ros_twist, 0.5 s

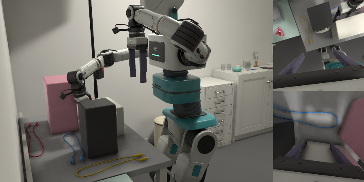R 502 -23 52, -21 -3 -98, 13 -99 0, 104. L 314 205 322, 0 0 -100, 0 -100 0, 128. Base. Camera 647 1246 520, -29 -93 -23, -95 30 -3

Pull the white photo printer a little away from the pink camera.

right_twist: {linear: {x: -0.056, y: -0.007, z: 0.000}, angular: {x: 0.00, y: 0.00, z: 0.00}}
right_gripper: {position: 0.104}
left_twist: {linear: {x: 0.000, y: 0.000, z: 0.000}, angular: {x: 0.00, y: 0.00, z: 0.00}}
left_gripper: {position: 0.128}
cmd_vel: {linear: {x: 0.000, y: 0.000}, angular: {z: 0.000}}
